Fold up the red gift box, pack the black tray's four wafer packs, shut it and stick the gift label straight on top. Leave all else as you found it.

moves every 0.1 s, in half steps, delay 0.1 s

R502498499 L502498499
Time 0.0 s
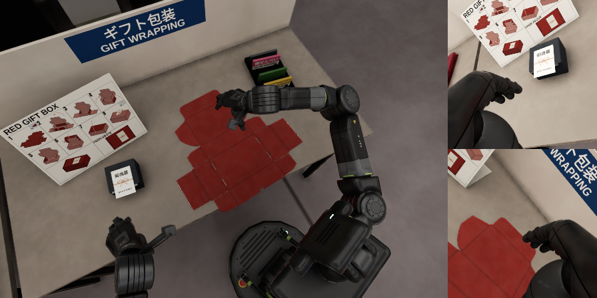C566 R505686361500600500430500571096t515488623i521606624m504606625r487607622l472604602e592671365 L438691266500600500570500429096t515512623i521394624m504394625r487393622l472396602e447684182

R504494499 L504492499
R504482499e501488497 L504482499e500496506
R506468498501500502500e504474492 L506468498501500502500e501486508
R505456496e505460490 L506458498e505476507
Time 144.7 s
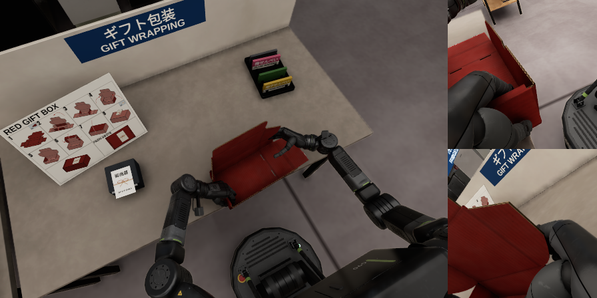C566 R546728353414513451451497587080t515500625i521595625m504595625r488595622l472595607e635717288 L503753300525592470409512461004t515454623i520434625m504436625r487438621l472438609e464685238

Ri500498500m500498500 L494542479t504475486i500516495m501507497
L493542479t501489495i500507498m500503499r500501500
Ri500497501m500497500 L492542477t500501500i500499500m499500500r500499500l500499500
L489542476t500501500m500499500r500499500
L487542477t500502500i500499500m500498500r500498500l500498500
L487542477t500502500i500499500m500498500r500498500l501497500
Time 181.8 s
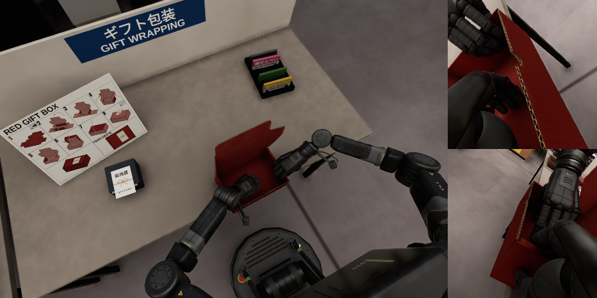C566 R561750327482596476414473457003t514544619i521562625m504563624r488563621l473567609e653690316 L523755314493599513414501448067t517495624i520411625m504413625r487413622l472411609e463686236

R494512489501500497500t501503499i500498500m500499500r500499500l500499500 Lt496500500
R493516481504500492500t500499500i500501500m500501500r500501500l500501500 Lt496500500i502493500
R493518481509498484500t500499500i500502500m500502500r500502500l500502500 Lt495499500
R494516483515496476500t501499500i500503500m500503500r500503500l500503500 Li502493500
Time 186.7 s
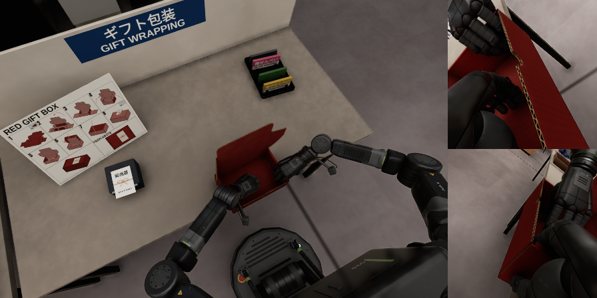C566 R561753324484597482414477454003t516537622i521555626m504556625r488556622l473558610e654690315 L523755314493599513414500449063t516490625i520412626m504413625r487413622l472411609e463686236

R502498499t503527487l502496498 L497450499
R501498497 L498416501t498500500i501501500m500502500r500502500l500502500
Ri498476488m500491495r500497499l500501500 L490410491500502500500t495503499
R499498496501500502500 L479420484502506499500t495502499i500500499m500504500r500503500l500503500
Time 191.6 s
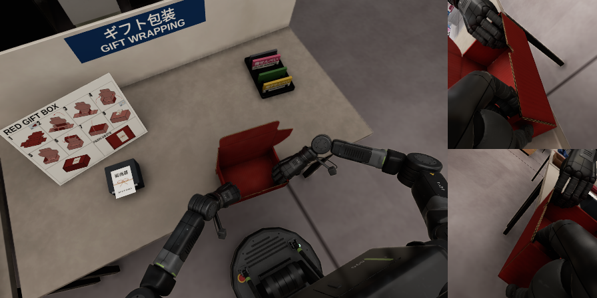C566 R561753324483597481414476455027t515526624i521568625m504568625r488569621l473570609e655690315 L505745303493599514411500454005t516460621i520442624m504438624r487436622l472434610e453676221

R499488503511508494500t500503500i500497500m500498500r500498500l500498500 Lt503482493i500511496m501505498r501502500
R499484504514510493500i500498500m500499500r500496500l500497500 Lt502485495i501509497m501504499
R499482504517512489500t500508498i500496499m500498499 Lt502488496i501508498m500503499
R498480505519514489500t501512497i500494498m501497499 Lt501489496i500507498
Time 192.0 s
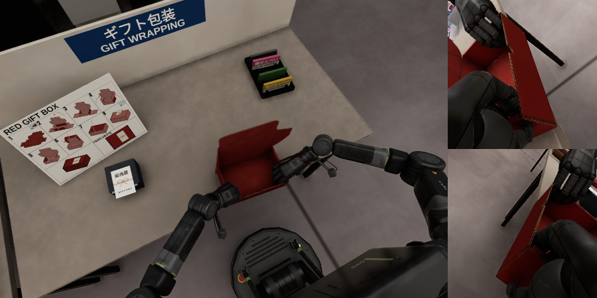C566 R561751325486598488411482457024t515528624i521566625m504566625r488567621l473568609e656688315 L505745303493599514411500454005t516460622i520442624m504438624r488436622l472434610e453676221

R496482506517516489500t499500500i500499500m500498500 Lt501490496i499506498m500502499r500502500
R498486505514512493500t500498501m500501501 Lt501491497l500501500
R498488505511508494500t500502500i500499500m500499500r500495500l500495500 Lt501492497i500505498
R499492503t500501501i500497501m500496501r500496500l500496500 Lt501491497
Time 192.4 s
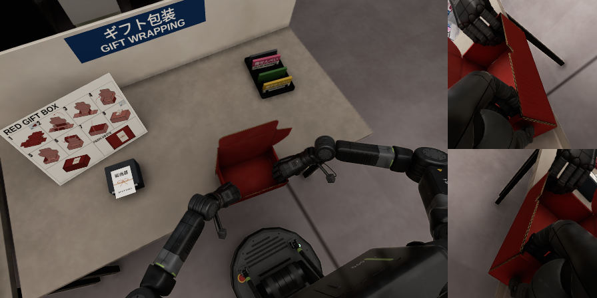C566 R561748327493600502406494465017t515532623i521563625m504565625r488565621l473567609e658684317 L505745303493599514411500454006t516461622i520441624m504438624r488436623l472435610e453676221

R500496500502502499500t500501501m500496500r500495500l500496500
Rt499501501i500496500m500495500r500495500l500496500 Lt501492497
Rt500503500i500494500m500495500
Rt500504500i500494500m500495500r500501500l500496500
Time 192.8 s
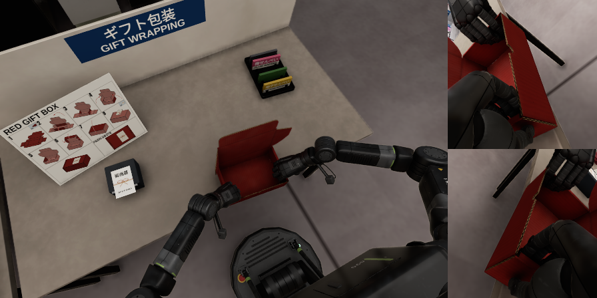C566 R560747327494600504406496467011t515534624i521560626m504560625r487560622l473562609e658684317 L505745303493599515411500454006t516461622i521441624m504438624r488436623l472434610e453676221

Rt500504500i500500499m500501500l500496500
Rt500504498i500497498m500499499r500498499l500495500
R501500502t501509496i500494497m500497498r500498499l501500500
R496500512500498500500t501513495i499491497m500495498l501499500 L498502505
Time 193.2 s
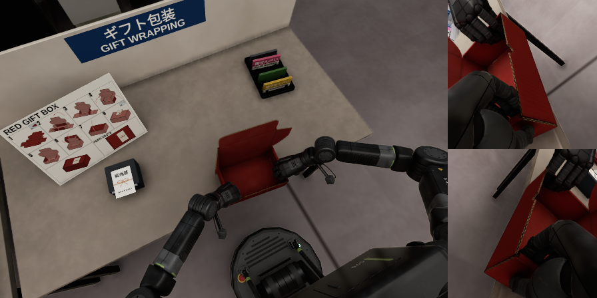C566 R560747327494600505406496467007t515536625i521558625m504559626r487559622l472558609e658684317 L505745303493599515411500454006t516461622i521441624m504438624r488436623l472435610e453676221

R490498527500494500500 L496502512
R483498542500492500500 L492502524
R478498550500490500500e460496519 L488502532500502500500l501502499
R477498553500490500500i500493498 L488502536
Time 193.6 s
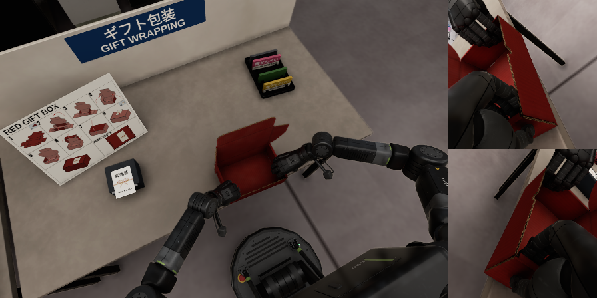C566 R559747332494600504407496463005t515537624i520557625m504558625r487559621l473558609e654684319 L504745306493599514411500454006t517461622i521441624m504438624r488437623l472435610e453677223

R477498553500490500500 L489502536500502500500t499493498m500501500r500504499
R479498543500492500500 L490502527501502502500
R484498533500494500500 L494502519
R491498516
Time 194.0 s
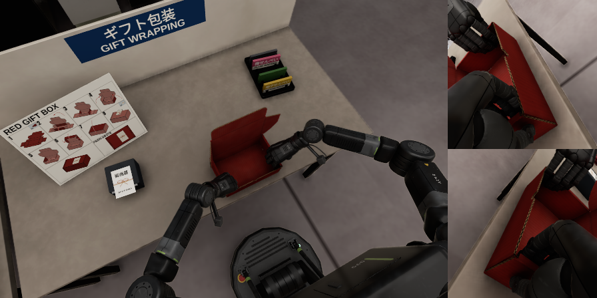C566 R554747343494600504410496456005t515537624i521556625m504557625r487558621l473558609e645684323 L502745313493599514411500455006t517461622i521441624m504439624r488440622l473437609e455678228

hold
L500502500i500505499m500501500r500502499
hold
hold
Ri500494498m501498499l499498499 B505499501
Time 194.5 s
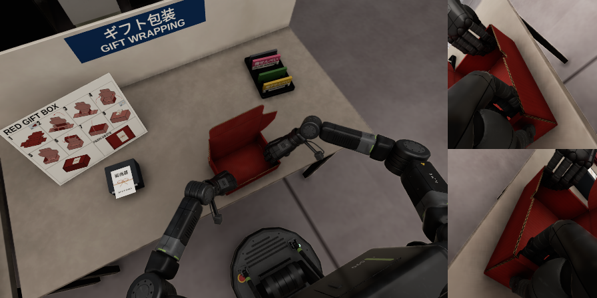C566 R553747345494600504411497455005t515536624i521556625m504557625r487558621l473558609e643684323 L502745314493599514411500455006t518461622i521441624m504440624r488441621l473437609e456678229

Lt498492497r500501500 B513497503
R499500503 B522494506
B531491508
B539489510
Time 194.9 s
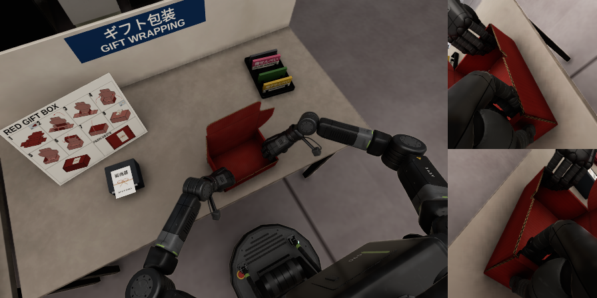C566 R550747351494600504411497454005t515536624i521556625m505557625r487558621l472558609e641684329 L499745319492599515411500454006t518461622i521441624m504440624r488441622l473437609e455678233

B546488512
B552487513
Lt497491497i500506498m500502499 B556485514
B559484515
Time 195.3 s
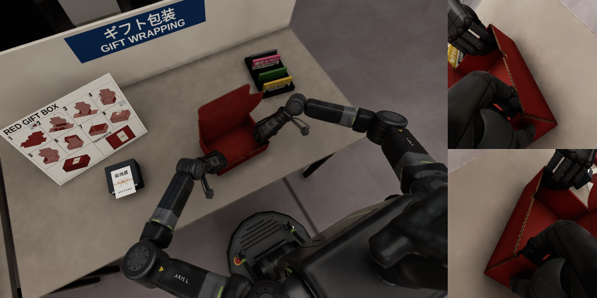C566 R541747371494600504413497451005t515536624i521556625m505557625r487558621l472558609e633684350 L492745337492599514413500451006t518461622i521441624m504440624r488441622l473437609e451678248

Lm500501500 B561484516
B561484516
Rt502513495l501498500 B560485515
B556486514
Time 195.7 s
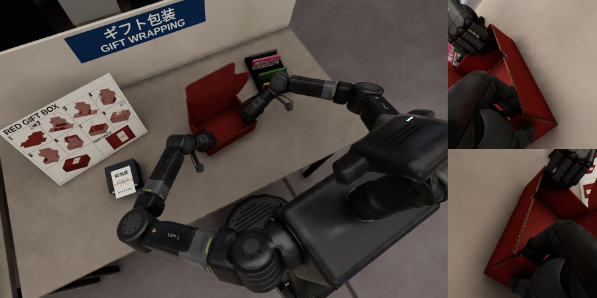C566 R527747399494600503416496446005t515536624i521556625m505557625r487558621l472558609e619684386 L480745363491599513416500446006t517461622i521441624m504440624r488441622l473437609e442678273

B552486513
B546487512
B540489510
B533491509
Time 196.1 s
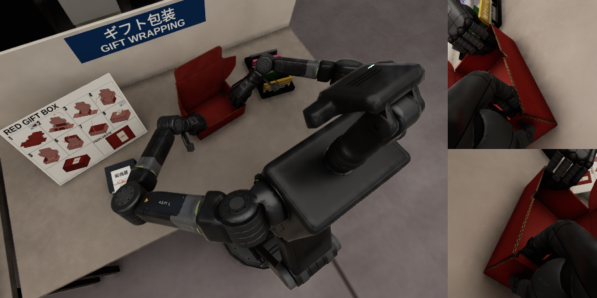C566 R518747416494600503417496444005t516536624i521556625m505557625r487558621l473557609e611684404 L471745378491599513418500443006t517461622i521441624m504440624r488441622l473437609e438678286

B524494507
B515496504
hold
Lt496490497i500506498m500500501r500500501
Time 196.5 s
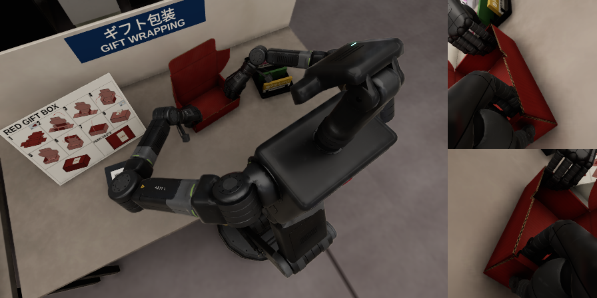C566 R513747425494600503418496442005t516536624i521556625m505557625r487558621l473557609e605684415 L467745386491599513419500442006t517461622i521441624m504440624r488441622l473437609e434678294

hold
hold
Lt498491496m500501499r500503499
hold
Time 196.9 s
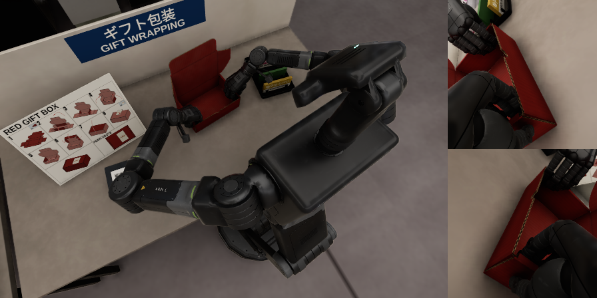C566 R513747424494600503418497442005t516536624i521556625m505557625r487558621l473557609e605684416 L467745386490599513419500442006t516461622i520441624m504439626r487440623l473437609e434678294

hold
Rt501513496i499495498m499499500l500498499
hold
hold
L501498497500500500500
Rl500499500
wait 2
Rl501498499 L501498497500500500500
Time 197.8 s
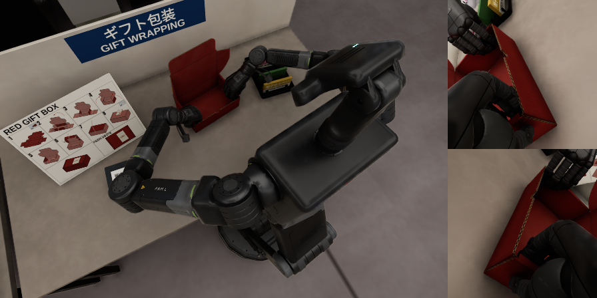C566 R513747424494600503418497442005t515536624i521556625m504557625r487558621l473558609e605684416 L467745386491599513419500442006t516461622i520441624m504440625r487441622l473437609e434678294

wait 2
R502498499 L502498499
Rt501509498i500496499l500499500 Lt499493498i500505499m500499500r500501500
Rt500503500i500499500m500499500l500499500 Lt500498499i500501499m500500501
Rt500499500i500501500m500501500r500501500l500501500 Lt500501500i500499500m500499500r500499500l500499500
Ri500501500m500502500r500502500l500501500 Lt500501500i500499500r500499500l500498500
Rt500498500i500502500m500502500r500503500l500502500 Lt499502500i500498500m500498499r500498500l500497500
Rt500498500i500502500m500503500r500503500l500503500 Lt499502500i500497500m500497500r500497500l500497500
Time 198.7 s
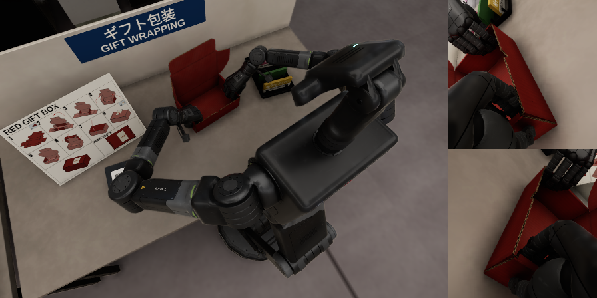C566 R513747424494600503418497442009t515534624i521558626m503559625r487560621l473559609e605684416 L467745386491599513419500442009t516463622i520440624m504439625r487440623l473435609e434678295

Rt500494500i500507500m500506500r500506500l500507500 Lt499503500i500496500m500496500r500496500l500497500
Rt500493500i500508500m500507500r500506500l500508500
Rl500507500 Li500499500
Rr500502501
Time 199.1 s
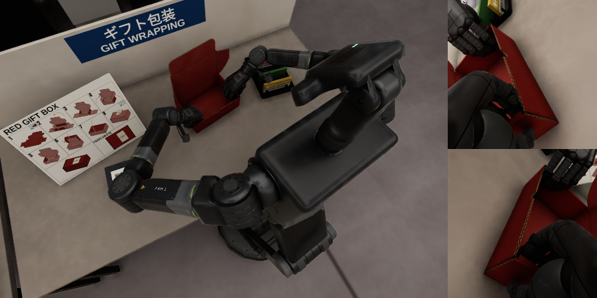C566 R513747424494600503418496442022t515528624i521565625m503566625r487566621l473567609e605684416 L467745386491599513419500442016t515466622i520436624m504435625r487436623l473432609e434678295

hold
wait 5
R501494497t500497500i500503500m501502500r500503500l499503500 L501494497t500504500i500497500m500497500r500496499l500497500
R501480497 L501482497t500507502i500496501r500494499
R503462497i500502500m500502500 L501466497t500507502i501495501m500497501l499497500
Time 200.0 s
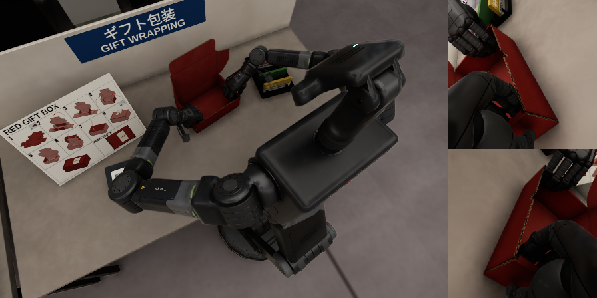C566 R513747424494600503418496442028t515525624i521568626m504568625r487569622l473571609e605684416 L467744385491599513419500442020t515468622i520434624m504433625r487433622l473430609e434678294

R503444497 L503448497t500505502i501497501
R508436497500504500500 L502438493502498499500t500505500i500497500m500497500r500497500l499497500
R520444501501518497500 L489442483504492494500t500505500i500497500m500497500l500496500
R532458506503532497500 L477456472508484487500t500503500i500498500m500498500r500499500l500498500
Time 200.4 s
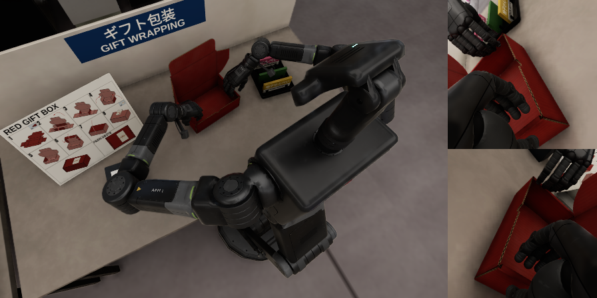C566 R514735424494600503417497445030t515524624i521570626m504570625r487570622l472572609e608680417 L467733385491599514419501441031t515476624i521430625m504430625r487428622l472427609e432674293

R545476512505544496500 L467476461512476481500t500505500i500496500m500496500r500497500l500496500
R552488515507554495500t500501500i500499500m500499500r500497500l500498500 L460490455513474478500t500503500m500497500
R555492516507558495500t501506499i500497499m500498499 L459496455513472476500t500505500i500495500m500495500r500495500l500496500
R553492517507558495500t500501500i500499500m500499500 L462494460512474479500i500497500m500497500
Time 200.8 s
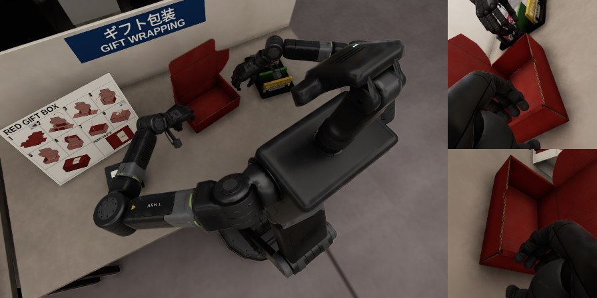C566 R524731427499600509403501476029t515525624i521569626m504569625r487569622l472571609e621675417 L459729377502598521432517429040t515480624i521425625m504425625r487425622l472423609e430671278

R554492521504558494500t500505499i500497499m500499499 L470496468509480484500
R554492521504558494500t501509498i500495499m500497499 L479498478507486489500
R554494521506558494500t500499500i500501500m501500500
R554494521507560495500t500501500i500499500m500499500 L499498496501498497500
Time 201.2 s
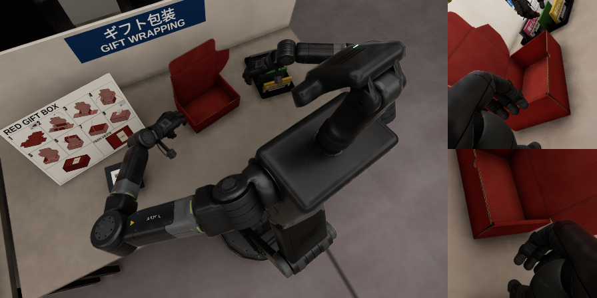C566 R537729432509599512403506523019t516532623i521565624m504567624r487568622l472570609e633672413 L454729371509596528445528421045t515483624i521423625m504423625r487422622l473421609e431670265

R554492521507560495500t499494502i500502501m500501501
R552492522506558494500t500496501e517494494
R554492521506558494500
R552492520506558494500t500499500
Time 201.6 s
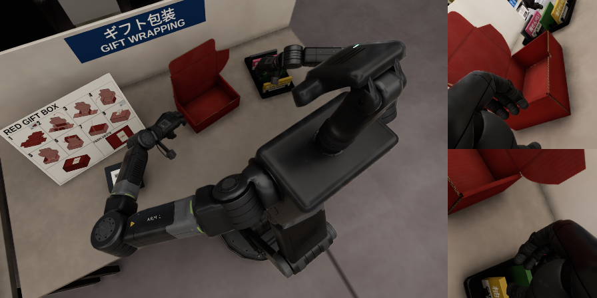C566 R547728436516598511419507558025t515527624i521567625m504568625r487568622l472570609e637672411 L454728371510595528445529422045t515483624i521423625m504423625r487422622l473421609e432670265

R554494521506560494500
R552494522506558494500
R549492519506552494500
R541494515505544496500
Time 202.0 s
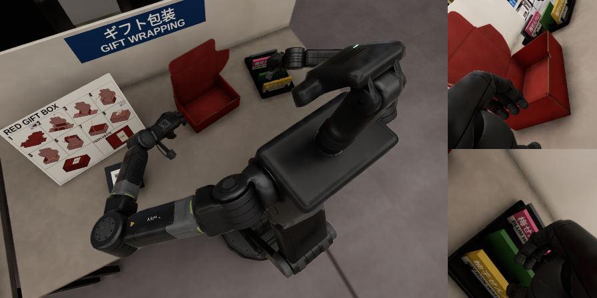C566 R560727441525597506454506589026t515526624i521567625m504568625r487568622l472570609e638672410 L454728371510595528445529422045t515483624i521423625m504423625r487422622l473421609e432670265

R530496513503534497500
R520496508503522497500
hold
hold
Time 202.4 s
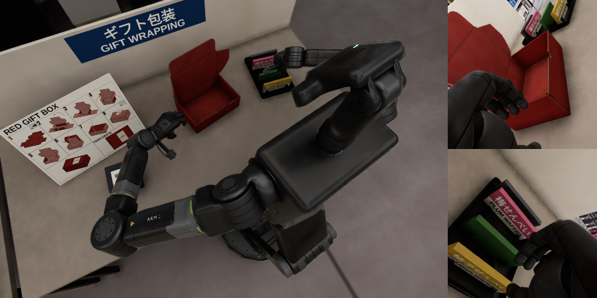C566 R565726443527596504471505596026t515526624i521567625m504568625r487568622l472570609e638673410 L454728371510595528445529422045t515483624i521423625m504423625r487422622l473421609e432670265

R499502498
R498514501
R496530501
R492546501500498500500
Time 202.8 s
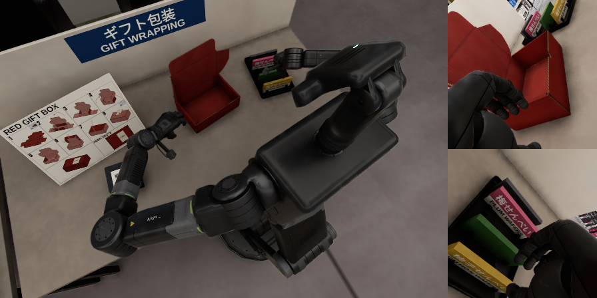C566 R564728443527596504471505595026t515526624i521567625m504568625r487568622l472570609e637674410 L454728371510595528445529422045t515483624i521423625m504423625r487422622l473421609e432670265

R490556501
R492554501500498500500e489518498
R496546501
R498536501
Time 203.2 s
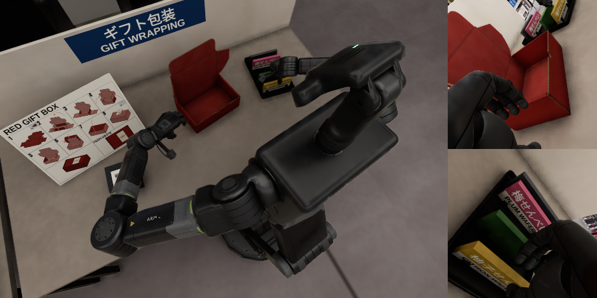C566 R563740443528596504470505595026t515526624i521567625m504568625r487568622l472570609e635678409 L454728371510595528445529422045t515483624i521423625m504423625r487422622l473421609e432670265

R499532498
R502518499
hold
hold
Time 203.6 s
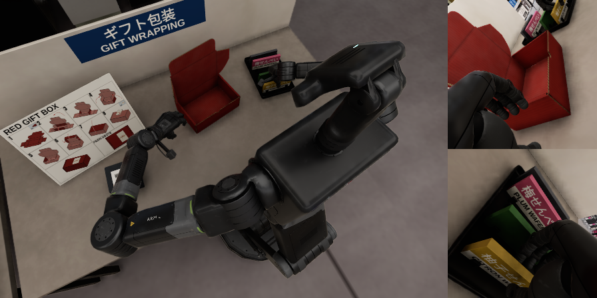C566 R562745443528596504469505595026t515526624i521567625m504568625r487568622l472570609e634681409 L454728371510595528445529422045t515483624i521423625m504423625r487422622l473421609e432670265

Rt500503500i500497500m500497500r500496500l500497500
Rt500505500i500495500m500495500r500494500l500495500
Rt500505500i500495500m500495500r500494500l500495500
Rt500505500i500494500m500495500r500494500l500495500
Rt500504500i500494500m500495500r500494500l500495500
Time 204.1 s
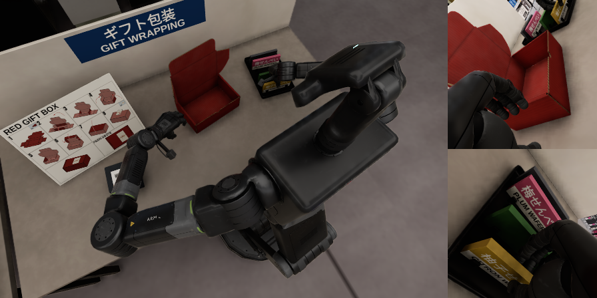C566 R562745443528596504469505595016t515531624i521562626m504563625r487561622l472565609e634681408 L454728371510595528445529422045t515483624i521423625m504423625r487422622l473421609e432670265

Rt500504500i500494500m500495500r500494500l500495500
Rt499500500m500495500r500494499l500495500
Ri500500499m500494500r500500499l500495500
Rt500501499m500497499l500495500
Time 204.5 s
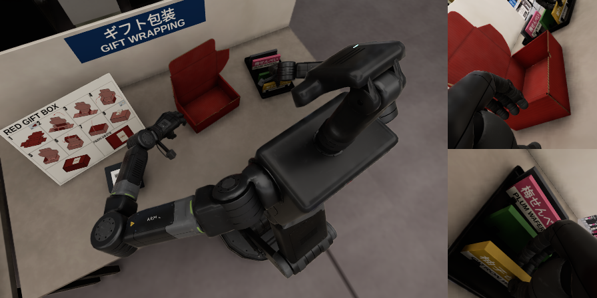C566 R562745443528596504469505595010t515532625i521557626m504557626r487555622l472559609e634681409 L454728371510595528445529422045t515483624i521423625m504423625r487422622l473421609e432670265

Rt501508498i500496499m500500499r501499500l500494500
Rt501513497i499493499m500499499r500499500
Rm500498499
R501496497r500498499
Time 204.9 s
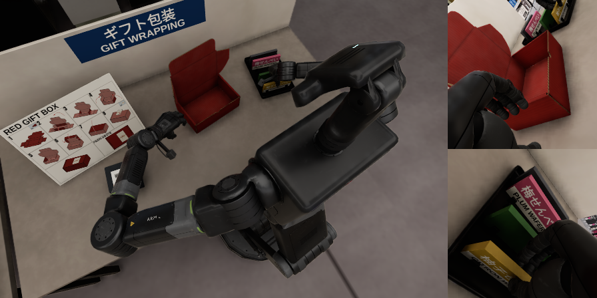C566 R562745443528596504469505595008t515534625i521557626m504557626r487556622l472552609e634681409 L454728371510595528445529422045t515483624i521423625m504423625r487422622l473421609e432670265

R501484497t501510497m500497498
R500468500
R500452500
R500440500
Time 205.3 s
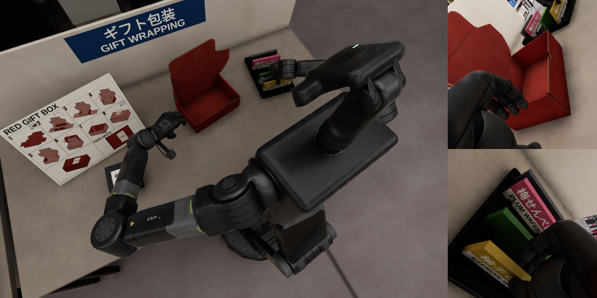C566 R562741443527596504469505595008t515534625i521557626m503557625r487556622l472552609e635680409 L454728371510595528445529422045t515483624i521423625m504423625r487422622l473421609e432670265

R500422500
R500410500t500509497i500492497
R501424497
R501446497e501476510
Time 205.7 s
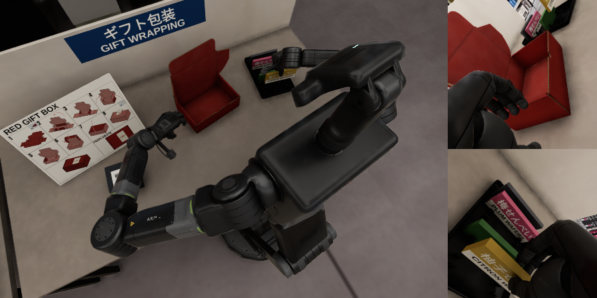C566 R562725443527596504469505595008t515534625i521556626m503557625r487555621l472552609e636675411 L454728371510595528445529422045t515483624i521423625m504423625r487422622l473421609e432670265

R500472500
hold
hold
hold
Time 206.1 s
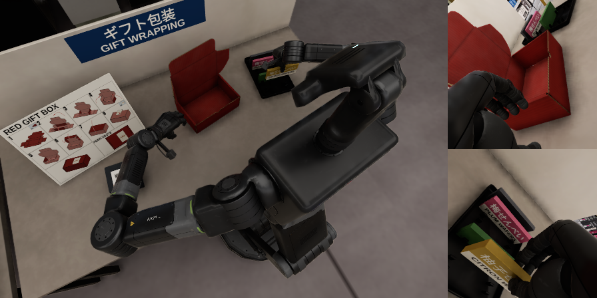C566 R562720443528596504469505595008t515533624i521556626m503556625r487555621l472552609e636672412 L454728371510595528445529422045t515483624i521423625m504423625r487422622l473421609e432670265

hold
R490498495500492500500
R475498490500484500500
R456496484500470500500
R439496479500458500500
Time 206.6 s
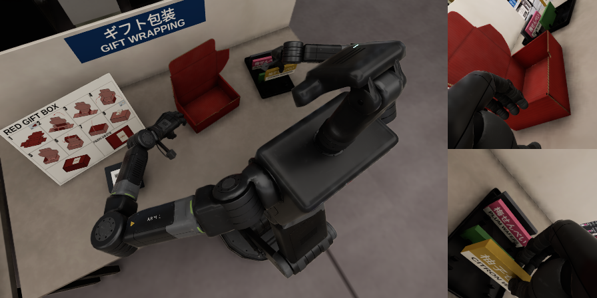C566 R560720443527596505464505593008t515533624i521556626m503556625r487555621l472552609e635672412 L454728371510595528445529422045t515483624i521423625m504423625r487422622l473421609e432670265

R427496475500450500500
R418498472500444500500
R415498471500442500500m501498500r500499500
R415496471501442502500
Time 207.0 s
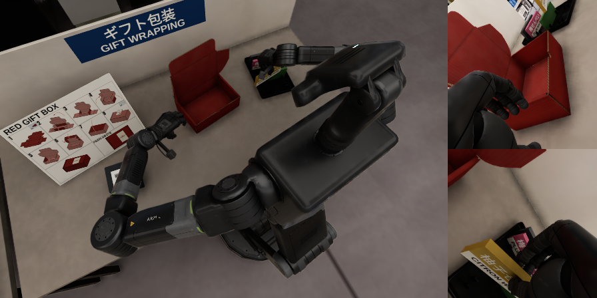C566 R542720437524596516430506571008t515533624i521556626m504556625r487555621l472552609e626675415 L454728371510595528445529422045t515483624i521423625m504423625r487422622l473421609e432670265

R415496471501442502500e459500515
R415496471501442502500
R418496472498442501500
R418496472498442501500
